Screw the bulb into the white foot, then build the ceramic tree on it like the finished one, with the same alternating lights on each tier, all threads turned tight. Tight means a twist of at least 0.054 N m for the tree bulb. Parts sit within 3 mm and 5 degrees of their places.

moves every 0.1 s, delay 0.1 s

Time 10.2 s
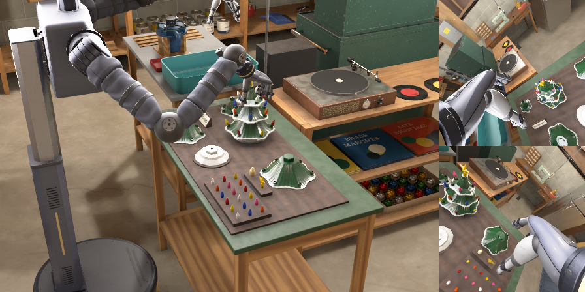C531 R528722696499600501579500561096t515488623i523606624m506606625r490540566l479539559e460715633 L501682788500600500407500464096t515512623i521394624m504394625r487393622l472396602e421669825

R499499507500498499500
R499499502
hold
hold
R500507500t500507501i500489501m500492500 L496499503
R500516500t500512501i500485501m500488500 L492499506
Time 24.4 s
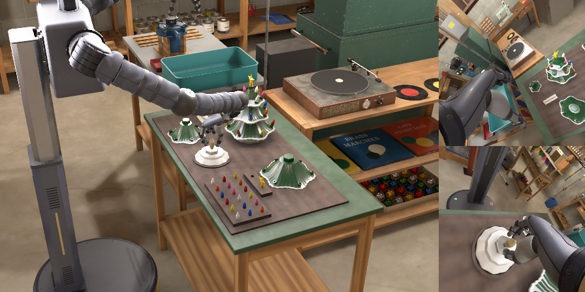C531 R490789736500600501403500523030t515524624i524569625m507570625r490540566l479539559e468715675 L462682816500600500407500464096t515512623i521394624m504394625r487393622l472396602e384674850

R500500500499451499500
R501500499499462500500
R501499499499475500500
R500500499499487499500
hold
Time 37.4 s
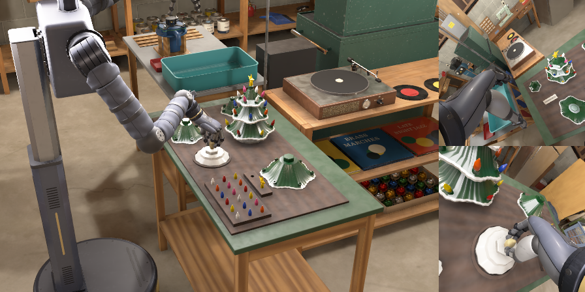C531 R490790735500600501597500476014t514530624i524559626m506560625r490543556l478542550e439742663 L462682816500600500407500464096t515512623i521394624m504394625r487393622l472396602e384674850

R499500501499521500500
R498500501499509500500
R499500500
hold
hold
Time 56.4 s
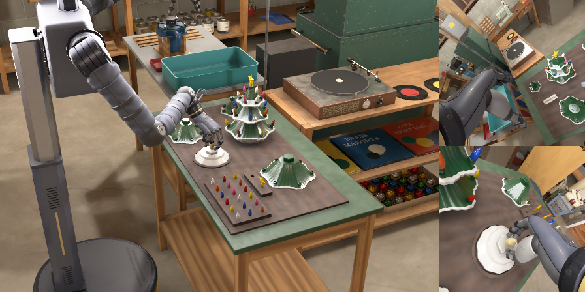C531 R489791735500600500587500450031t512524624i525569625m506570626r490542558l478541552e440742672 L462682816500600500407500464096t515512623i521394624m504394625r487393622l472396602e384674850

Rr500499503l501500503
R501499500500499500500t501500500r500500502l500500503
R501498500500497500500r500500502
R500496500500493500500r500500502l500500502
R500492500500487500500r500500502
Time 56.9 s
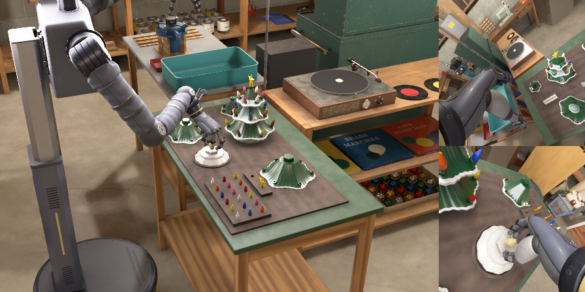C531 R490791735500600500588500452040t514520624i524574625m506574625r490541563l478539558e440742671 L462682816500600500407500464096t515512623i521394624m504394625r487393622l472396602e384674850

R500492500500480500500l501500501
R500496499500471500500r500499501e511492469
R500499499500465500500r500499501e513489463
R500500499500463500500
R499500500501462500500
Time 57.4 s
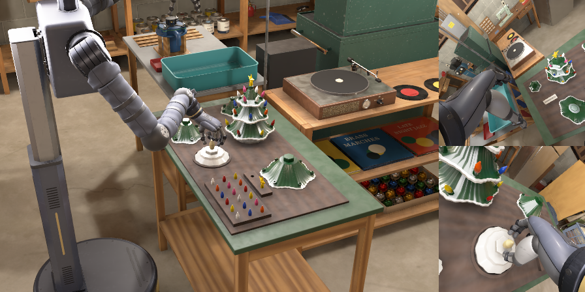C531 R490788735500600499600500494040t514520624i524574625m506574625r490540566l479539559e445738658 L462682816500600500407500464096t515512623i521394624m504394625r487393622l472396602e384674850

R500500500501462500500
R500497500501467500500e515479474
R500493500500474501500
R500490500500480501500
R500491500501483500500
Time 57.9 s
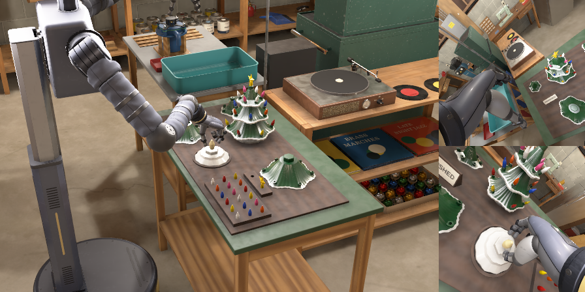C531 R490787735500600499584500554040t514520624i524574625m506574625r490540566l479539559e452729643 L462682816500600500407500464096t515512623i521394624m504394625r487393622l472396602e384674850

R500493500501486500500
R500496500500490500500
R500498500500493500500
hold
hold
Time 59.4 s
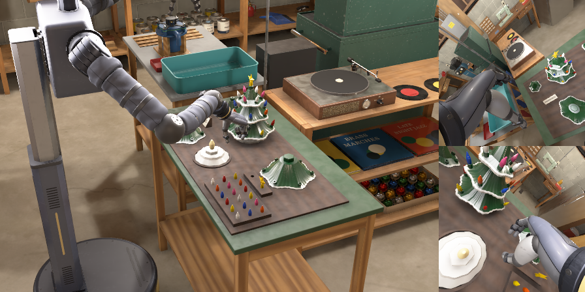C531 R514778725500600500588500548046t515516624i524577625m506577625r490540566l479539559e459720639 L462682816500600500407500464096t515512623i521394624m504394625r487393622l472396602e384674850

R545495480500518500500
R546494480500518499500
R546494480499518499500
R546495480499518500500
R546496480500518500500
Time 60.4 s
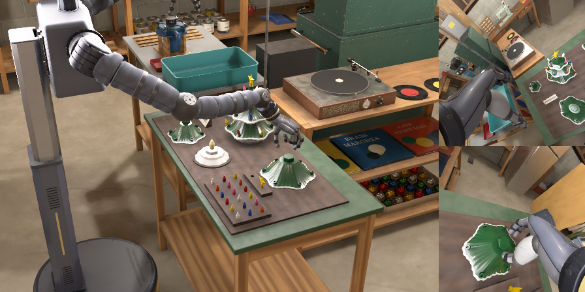C531 R560774705499600501599501489046t515516624i524577625m506577625r490540566l479539559e470712661 L462682816500600500407500464096t515512623i521394624m504394625r487393622l472396602e384674850

R503510498
R500507499
hold
hold
hold
hold
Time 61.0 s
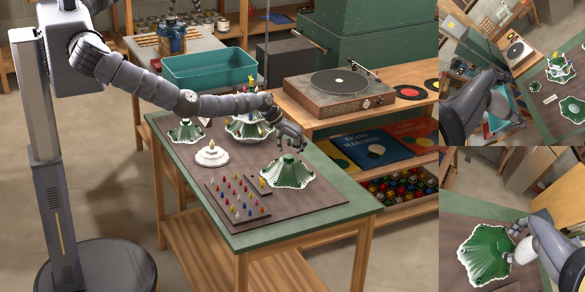C531 R562777704500600500599500488046t515516624i524577625m506577625r490540566l479539559e470711666 L462682816500600500407500464096t515512623i521394624m504394625r487393622l472396602e384674850

R499505501
R499511501
R499513501
R500512500
R500510500
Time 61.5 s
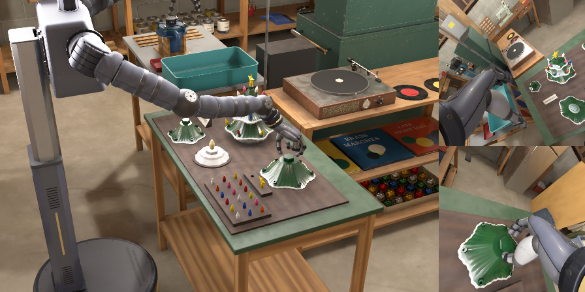C531 R562782704500600500599500488046t515516624i524577625m506577625r490540566l479539559e470712668 L462682816500600500407500464096t515512623i521394624m504394625r487393622l472396602e384674850

R500509500
R500508500
R500506500
R500503500
hold
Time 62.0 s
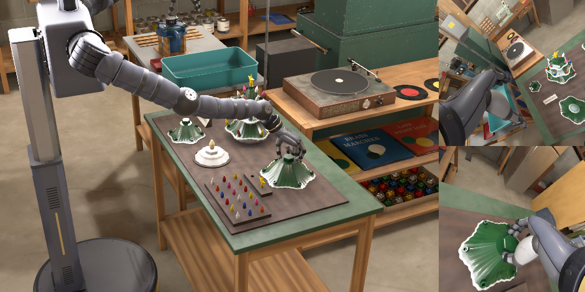C531 R562786704500600500599500488046t515516624i524577625m506577625r490540566l479539559e469712672 L462682816500600500407500464096t515512623i521394624m504394625r487393622l472396602e384674850

hold
Rt500505500i500495500m500496500
hold
Ri500495500m500496500
Rt500504500i500495500m500496500
Ri500495500m500496500
Rt500499500i500499500m500496500
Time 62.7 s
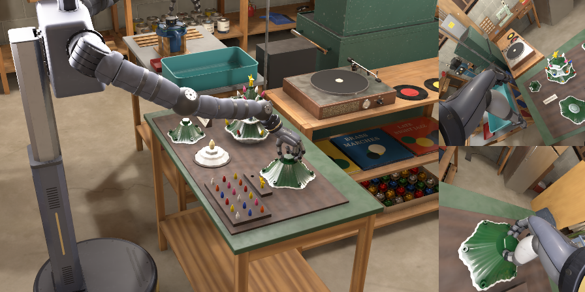C531 R562786704500600500599500488036t515521624i524572626m506572625r490540566l479539559e469712672 L462682816500600500407500464096t515512623i521394624m504394625r487393622l472396602e384674850

Rt500504499i500497499m500499499
Rt501516497i499492498m500494498r500501498l500500498
Rt502527493i498487497m500490497r500500497
Rt502529491i498486496m499488496r500500497l501500497
R500496500i498485496m499487496r500500497
R500489500t503528491r500500497l501501498
R498479501501499500500i499484496r500500497l500500498
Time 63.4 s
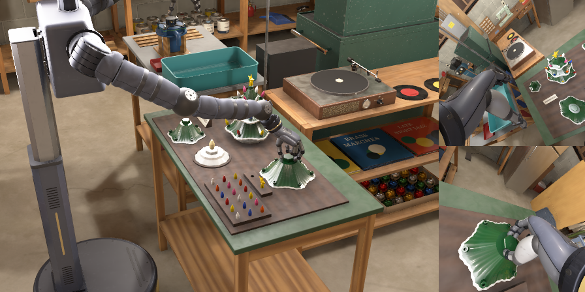C531 R562786704500600499599500488032t515523624i523570625m506570625r490540562l479539556e469713672 L462683816500600500407500464096t515512623i521394624m504394625r487393622l472396602e384674850

R493468504501495499500r500500497l500500498e502496469
R482465508500490499500
R470464513500485500500t502528491r500501497l500501498
R462469517500483501500
R458474518500482500500
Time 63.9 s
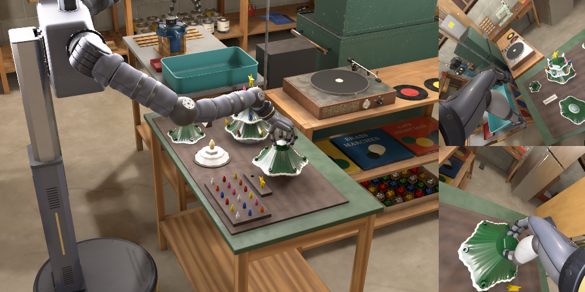C531 R553771708500600500600500505032t515523624i524570626m506570625r490541558l479540553e468713655 L462682816500600500407500464096t515512623i521394624m504394625r487393622l472396602e384674850

R456480519501481500500r499501499l500501499
R456484520501481501500
R455486521500481501500
R454487521500481500500t503528491r500501499l500501499e496498484
R454489520501482500500e496497486
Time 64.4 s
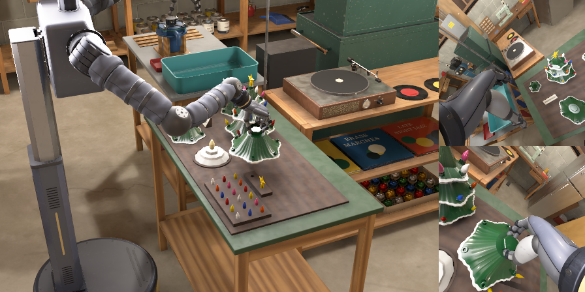C531 R529764718500600499592500539032t515523624i524570626m506570625r490542557l478541552e464714641 L462682816500600500407500464096t515512623i521394624m504394625r487393622l472396602e384674850

R455490520501482501500e496498489
R455491520500481501500e497499493
R454493520500481500500e498501495
R455495520500483500500e498501497
R458496518500484501500e499502500
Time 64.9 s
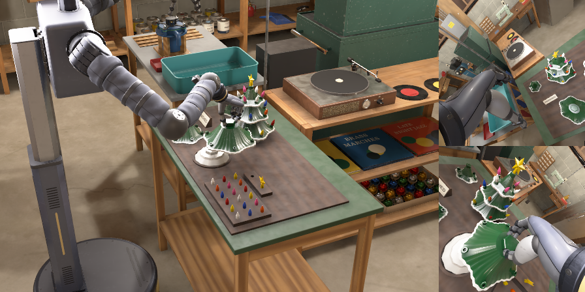C531 R504761729501600500574500568032t515523624i524570626m506570625r490542556l478542551e462713635 L462683816500600500407500464096t515512623i521394624m504394625r487393622l472396602e384675850

R464497515501487501500e499503502
R473500512501492500500e499504503
R484504508e498504503
R493510503500499500500e497505502
R497514500e497505501
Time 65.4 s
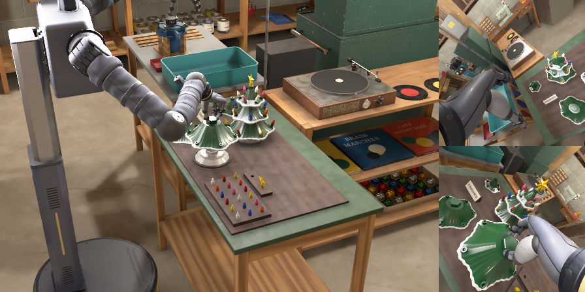C531 R490763735500600500562500579032t515523624i524570626m506570625r490542556l478542551e461716636 L462682816500600500407500464096t515512623i521394624m504394625r487393622l472396602e384674850

R500513500
R500511500
R499509500
R499508499
R499505500
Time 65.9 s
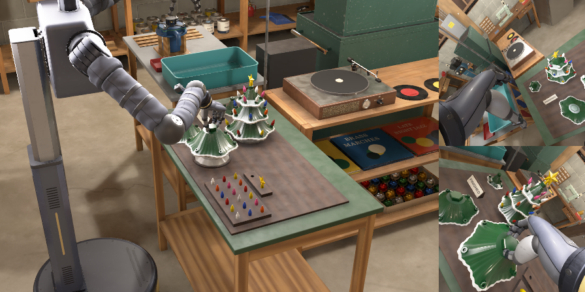C531 R490771735500600500561500579032t515523624i524570626m506570625r490542556l478542551e459719637 L462683816500600500407500464096t515512623i521394624m504394625r487393622l472396602e384675850

R499503500
hold
hold
Rt504528491i497484496m500486495r500501500
hold
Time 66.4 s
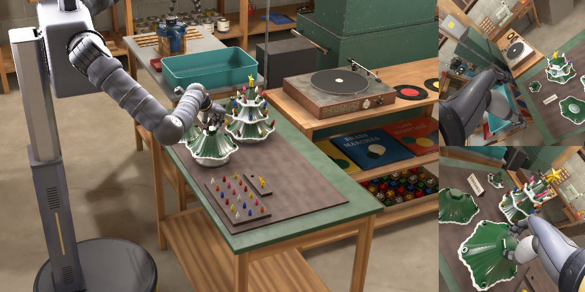C531 R490773735500600500561500579032t515523624i524570626m506570625r490542556l478542551e458720637 L462682816500600500407500464096t515512623i521394624m504394625r487393622l472396602e384675850

hold
hold
R499496500
hold
hold
hold
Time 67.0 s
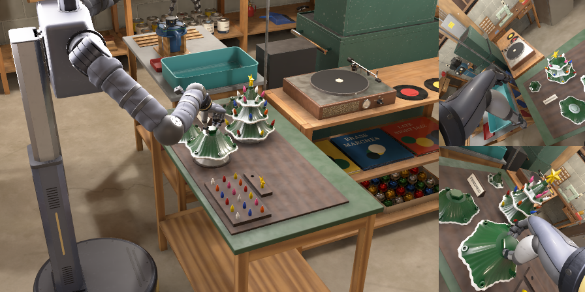C531 R490773735500600500561500579032t516523624i523570626m507570625r490543556l478542551e458720637 L462683816500600500407500464096t515512623i521394624m504394625r487393622l472396602e384675850

R499499500500499499500
R498501500500497499500
R498502500
R499501500
R499501500
R499502500
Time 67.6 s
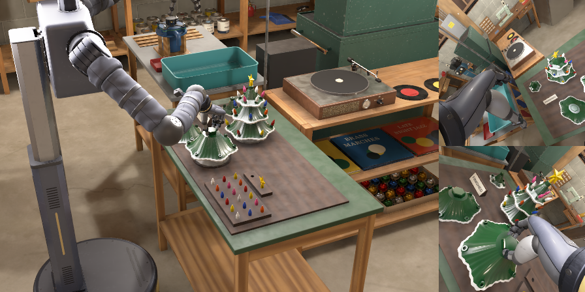C531 R489774735501600500559500581032t516523624i523570626m507570625r490543556l478542551e458720637 L462683816500600500407500464096t515512623i521394624m504394625r487393622l472396602e384675850

hold
hold
Rt501528491i499485496
hold
R500500500
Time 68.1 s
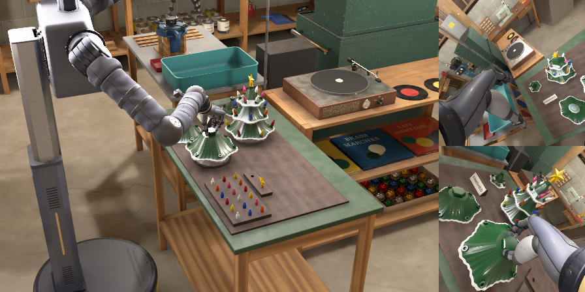C531 R489775735501600500559499581032t516523624i524570626m507570625r490543556l478542551e457720637 L462682816500600500407500464096t515512623i521394624m504394625r487393622l472396602e384675850

R500498500
R500495500
R500492500
R500491501
R500492501
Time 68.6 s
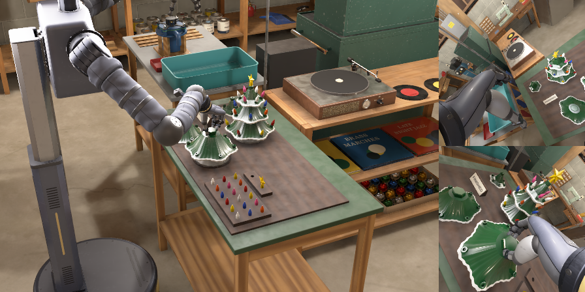C531 R489774735501600500559500580032t516523624i524570626m507570625r490543556l478542551e458720637 L462683816500600500407500464096t515512623i521394624m504394625r487393622l472396602e384675850

hold
hold
hold
R500498500500502499500
R500499500500503499500
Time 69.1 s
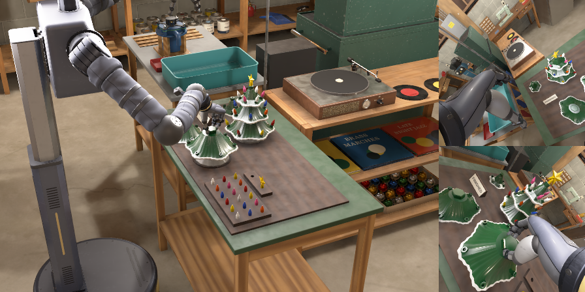C531 R489773735501600500560499580032t515523624i524570626m507570625r490543556l478542551e458720637 L462682816500600500407500464096t515512623i521394624m504394625r487393622l472396602e384675850

R499500500
R499501500
R499502500
R499502500
hold
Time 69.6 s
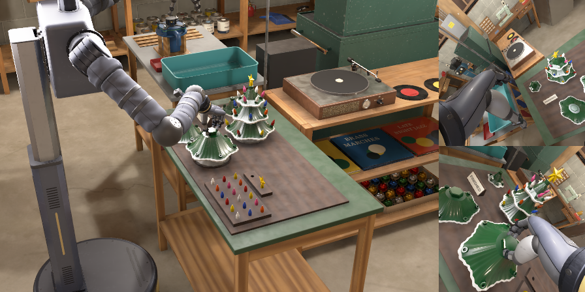C531 R489775736502600500561499579032t515523624i524570626m507570625r490543556l478542551e457721637 L462682816500600500407500464096t515512623i521394624m504394625r487393622l472396602e384675850

hold
hold
R499499500
R499502500
R499503500
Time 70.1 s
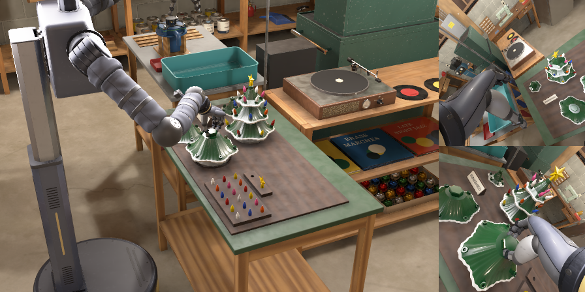C531 R489777736502600500561499579032t515523624i524570626m507570625r490543556l478542551e457722638 L462682816500600500407500464096t515512623i521394624m504394625r487393622l472396602e384675850

R500502500
R500500500
R499499500
hold
hold
R499500500t501515496i499492498m499493497
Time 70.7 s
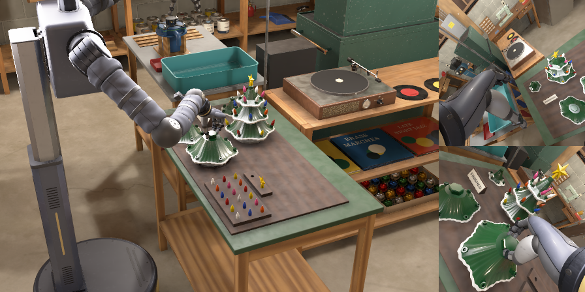C531 R489778736502600500561499579033t515522624i524570626m507570625r490543556l478542551e456722638 L462682816500600500407500464096t515512623i521394624m504394625r487393622l472396602e384675850

Rt501500500i500499500m500499500
Rt500499500i500502500m500502500
Rt500498500i500503500m500503500
Rt500497500i500504500m500504500
Rt500494500i500507500m500506500r500499502l500499501
Rt500496500i500505500m500504500r500500504l501498505
Rt500498500r500499504l500499503
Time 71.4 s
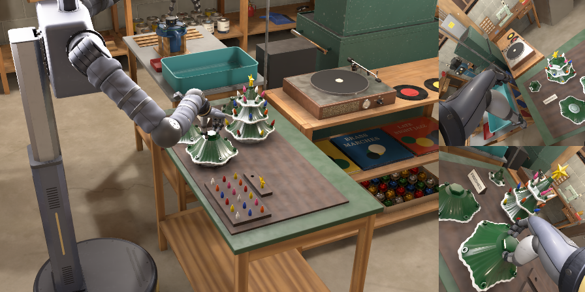C531 R489778736502600500561499579045t515516624i524577626m507576625r490542557l478542552e456722638 L462682816500600500407500464096t515512623i521394624m504394625r487393622l472396602e384675850

Rr500497504l501498505
R500500499t500501500i500499500r500497504l500499504
hold
Rr500500502
Rr500500502l501500501
Rl501500501
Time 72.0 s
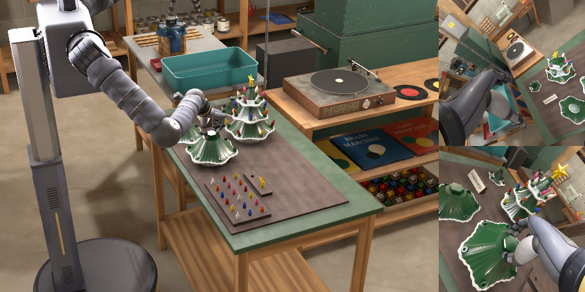C531 R489778736502600500561499579046t515516624i524577626m507577625r490539565l479539559e456722638 L462682816500600500407500464096t515512623i521394624m504394625r487393622l472396602e384675850

R500499500r500500502
R500497500r500501501
R500494500
R500491500
R500489500
R500488500
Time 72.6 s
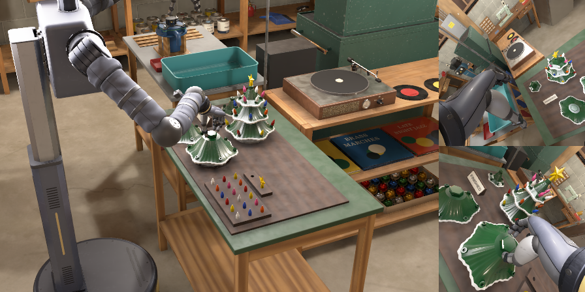C531 R489775736502600500561499579046t515516624i524577626m507577625r490540566l479539559e457721638 L462682816500600500407500464096t515512623i521394624m504394625r487393622l472396602e384675850

R500489500
R500491500
R500494500
R500497500
hold
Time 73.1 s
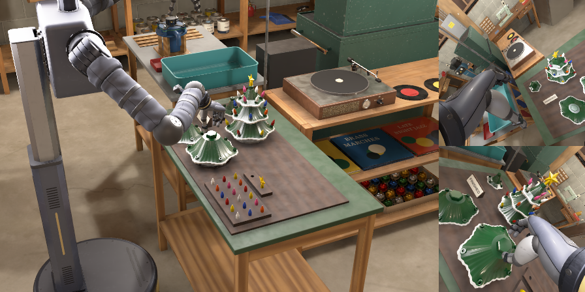C531 R489771736502600500561499579046t515516624i524577626m507577625r490540566l479539559e458720637 L462682816500600500407500464096t515512623i521394624m504394625r487393622l472396602e384675850

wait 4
R500501500
hold
hold
hold
R502497496500501500500t500508500i500490500m500491500
R505496491500503500500t500512500i500486500m500488500
R509501483500507500500t500512500i500491500m500488500e498494488
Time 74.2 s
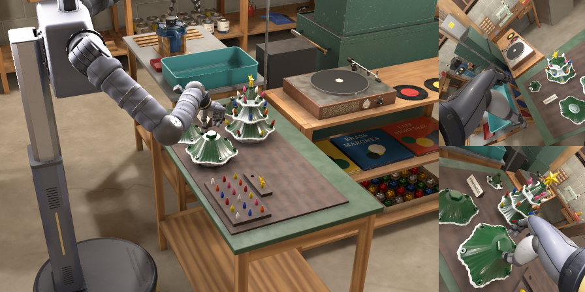C531 R490771735502600500562499579042t515518624i524575626m507575626r490540566l479539559e458720637 L462682816500600500407500464096t515512623i521394624m504394625r487393622l472396602e384675850

R513508475500510500500t500504500i499494499m500494500
R516513469500513500500t500503500m500497500
R518516465500516500500t500502499i499496499m500498499
R519519464500517501500t501510498i499494499m500495498r500500498l500500498
R519520465500518501500t500502500i500499500m500499500r499500500l500499500
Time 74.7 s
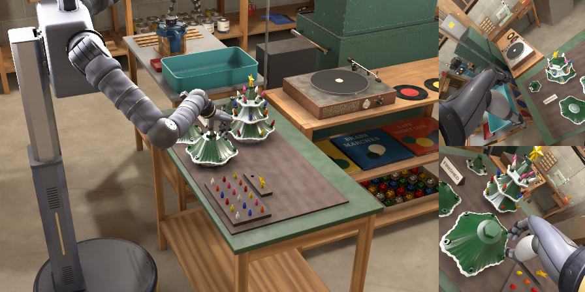C531 R497775721501600500577499564019t515529624i523563625m507563625r490540566l479539559e454718629 L462682816500600500407500464096t515512623i521394624m504394625r487393622l472396602e384674850

R518521465500518500500t500507498i500498499m500497499r500500499l500500499
R518522466500517500500t499496501i501504501m500503501r500500501l500500501
R517522467500516500500
R516521469500515500500
R513519475500512500500e496502498
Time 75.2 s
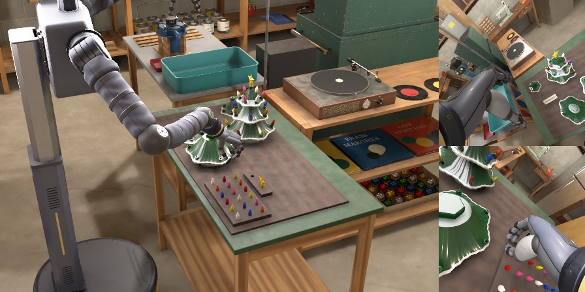C531 R507787702500600500593500536016t515532624i524563625m507563625r490540565l478539559e448720623 L462682816500600500407500464096t515512623i521394624m504394625r487393622l472396602e384674850

R510517482500509500500
R506516489
R502516496
R500515499
R499513500
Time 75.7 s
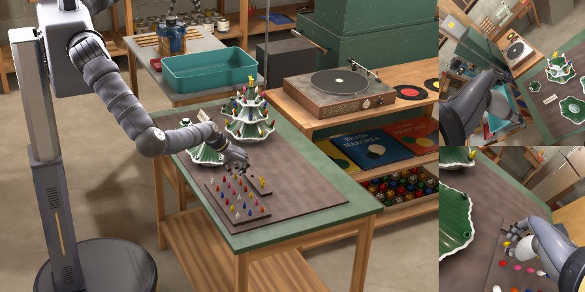C531 R512796694500600500597500523018t515530624i524563626m507564625r490540566l478539559e446722623 L462682816500600500407500464096t515512623i521394624m504394625r487393622l472396602e384674850

R499507501
hold
R500500500
hold
Rt500505500i500495500m500496500
Ri500494500m500495500
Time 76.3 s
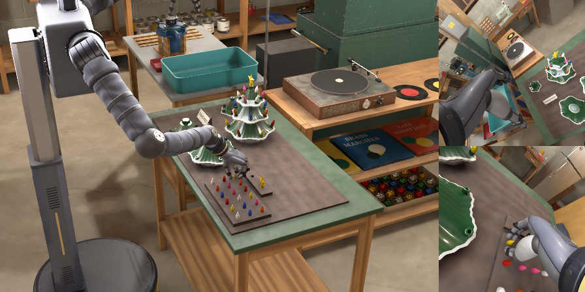C531 R512800694500600500597500523018t515530624i524563626m507563625r490540566l478539559e445724625 L462682816500600500407500464096t515512623i521394624m504394625r487393622l472396602e384674850

Rt500505500i500494500m500495500
Rt500505500i500494500m500495500
Rt500504500i500494500m500495500
Rt500499500i500493500m500499500
Rt500504498i499498498m500498498
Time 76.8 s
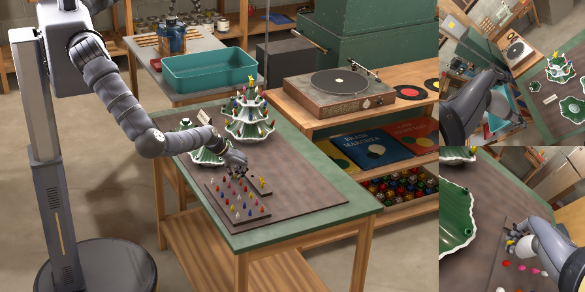C531 R512800694500600500597500523005t515536625i524555626m507557626r490540566l478539559e445724624 L462682816500600500407500464096t515512623i521394624m504394625r487393622l472396602e384674850

Rt501509497i499498498m499497498r500500497l501500498
Rt501509497i499500498
Rt501506498m500498499r500500497l501500497
R500499500t501504499i499498499r500500497
R501493500t500504499m500497499l500500498
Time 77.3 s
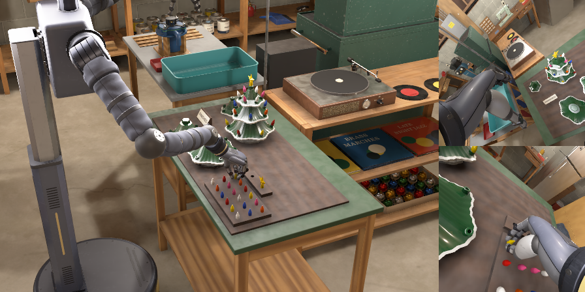C531 R512800694500600500597500523004t515537624i524556625m506557625r490540563l479539557e445724624 L462682816500600500407500464096t515512623i521394624m504394625r487393622l472396602e384674850

R501486500r500501498l500501498
R500477501499499500500r500501498
R498470503498498500500l500501498
R496462508497495501500r500501498
R493457514496492501500t500505498e513483497
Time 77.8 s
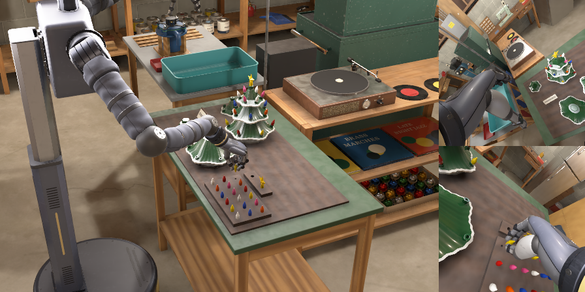C531 R511789694500600498597500526004t515537624i524555625m506557625r490541560l479541554e447721622 L462682816500600500407500464096t515512623i521394624m504394625r487393622l472396602e384674850

R490457522495491501500t500506498m500497498
R487462529495491501500i499497499m500496498r499501499
R483469536495490501500t500506498i499496499l500501499
R481476541494490500500r500501498
R479483544494491500500
